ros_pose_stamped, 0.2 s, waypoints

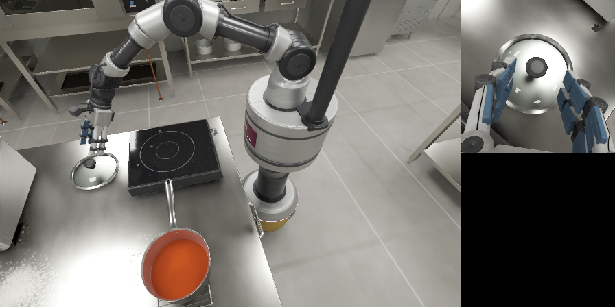R 751 -20 975, 49 28 -83, 50 -86 0, 65. Camera 397 643 1604, -15 -62 -77, -97 24 0
pose: {position: {x: 0.7507, y: -0.0201, z: 0.9745}, orientation: {x: -0.922, y: -0.249, z: -0.285, w: 0.077}}
gripper: {position: 0.0646}

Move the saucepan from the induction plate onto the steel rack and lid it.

pose: {position: {x: 0.7560, y: -0.0153, z: 0.9595}, orientation: {x: -0.922, y: -0.249, z: -0.286, w: 0.077}}
